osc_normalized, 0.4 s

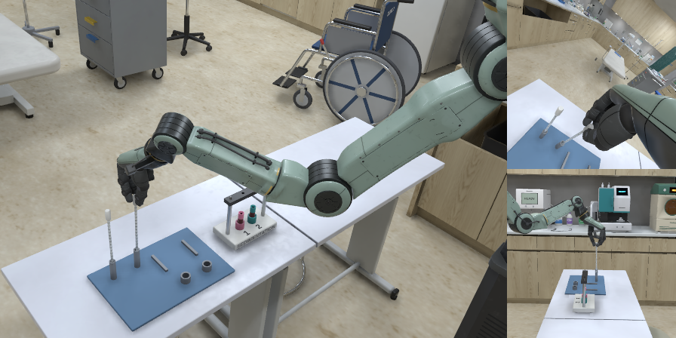R 655 385 972, 0 0 -100, 100 -5 0, 2, tips 19 44 149, 31 67 150, 8 63 149, -14 46 74. Camera -179 942 1742, 54 -63 -56, -71 -69 9

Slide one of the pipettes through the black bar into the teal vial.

[-0.002, -0.004, 0.256, 0.000, 0.000, 0.000, 1.00, 0.000, 0.000, 0.000, 0.000, 0.000, 0.000, 0.000, 0.000, 0.000, 0.000, 0.000, 0.000]
